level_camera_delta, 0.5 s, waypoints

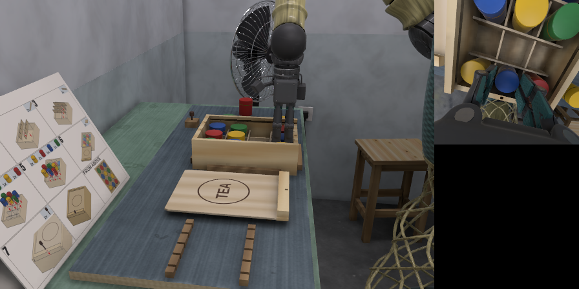R 168 378 998, 0 100 1, 16 -1 99, 50. Base. Camera 469, 0 38 92, 100 1 0

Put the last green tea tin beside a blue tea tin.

R498468503500500500500 B500500500
